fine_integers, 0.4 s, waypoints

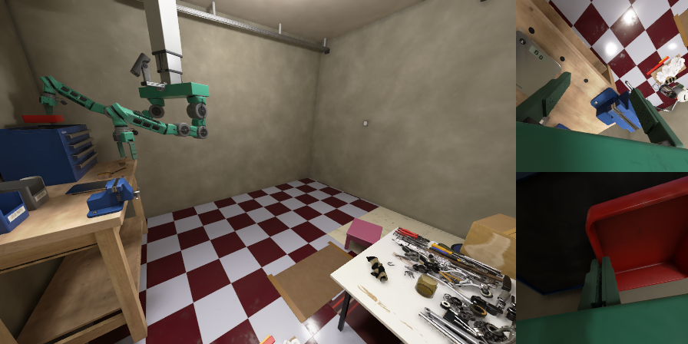R 543 -680 905, 23 -12 -97, 54 84 2, 4. L 518 169 694, 0 0 -100, 0 100 0, 104. Base. Camera 1079 1279 928, -85 -41 -32, -43 90 0
54325,-68031,90498,8135,27680,-815,359,51830,16950,69372,3,31409,-7,10400,0,0,0

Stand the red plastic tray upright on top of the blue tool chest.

53393,-71747,88435,8718,27483,-899,0,51846,16932,69377,2,31414,4,10400,4,3,-1
